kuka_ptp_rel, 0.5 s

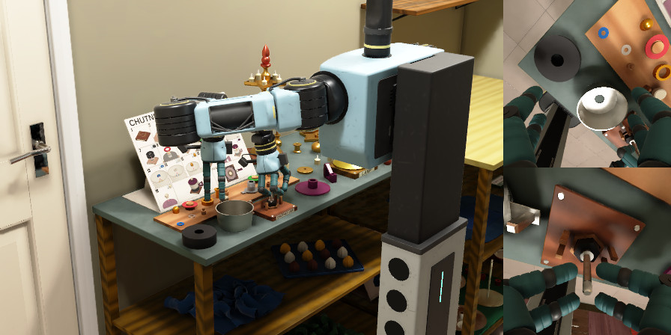R joints 68 13 -94 89 -100 90 -35, 362 -6 47, -22 -10 -97, 38 -93 1, 16, tips 19 -16 109, 19 16 109, -19 16 109, -19 -16 109. L joints 83 58 -96 120 -100 81 21, 403 200 129, 0 0 -100, 74 -68 0, 101, tips 18 59 131, 19 -59 131, -19 -59 131, -19 59 131. Torso joints 736. Base. Camera -919 1446 887, 64 -67 -36, -73 -69 -1

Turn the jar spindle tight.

R: PTP_REL {A1 6.40, A2 -2.41, A3 -9.45, A4 4.38, A5 -7.44, A6 -3.52, A7 -52.16}
R: GRIP(16.0)
L: GRIP(101.7)
